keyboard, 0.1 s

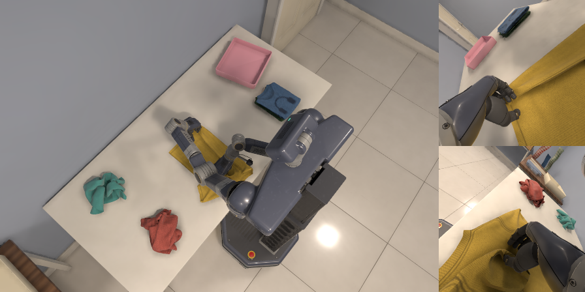R 61 1722 605, 0 100 0, -68 0 -74, 24, tips 15 28 124, 21 66 126, 4 66 125, -12 66 122, -28 68 109. L -100 1723 852, 0 100 1, -72 0 -69, 23, tips 15 -28 124, 21 -66 125, 4 -66 125, -13 -66 122, -28 -68 109. Base. Camera 1747, 2 91 41, 100 -2 0

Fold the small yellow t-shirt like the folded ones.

R> a2 r9 s1 e1 L> a1 r8 s2 q1 l1 x1
